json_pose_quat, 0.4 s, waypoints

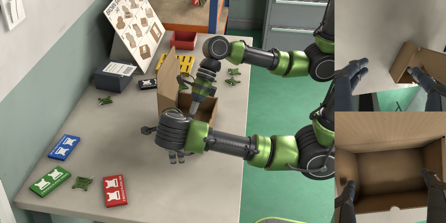R 481 -57 68, 24 -5 -97, -4 -100 4, 126, tips 0 -85 141, 12 73 147, -12 83 142. L 492 129 98, 4 -43 -90, 33 -85 41, 96, tips 0 58 146, 12 -55 147, -12 -56 147. Base. Camera 278 984 868, 21 -77 -60, -97 -26 -1
{"right": {"position": [0.481, -0.057, 0.068], "rotation": [0.022, 0.992, -0.016, 0.121], "gripper": 0.126, "thumb": [0.000, -0.085, 0.141], "index": [0.012, 0.073, 0.147], "middle": [-0.012, 0.083, 0.142]}, "left": {"position": [0.492, 0.129, 0.098], "rotation": [0.218, 0.962, 0.165, -0.019], "gripper": 0.096, "thumb": [0.000, 0.058, 0.146], "index": [0.012, -0.055, 0.147], "middle": [-0.012, -0.056, 0.147]}, "base": [0.000, 0.000, 0.000]}

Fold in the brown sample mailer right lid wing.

{"right": {"position": [0.461, -0.138, 0.117], "rotation": [-0.098, 0.988, -0.108, 0.057], "thumb": [0.000, -0.076, 0.145], "index": [0.012, 0.074, 0.147], "middle": [-0.012, 0.075, 0.147]}, "left": {"position": [0.458, 0.123, 0.111], "rotation": [0.197, 0.969, 0.149, 0.002], "gripper": 0.078, "thumb": [0.000, 0.048, 0.146], "index": [0.012, -0.046, 0.147], "middle": [-0.012, -0.047, 0.147]}}
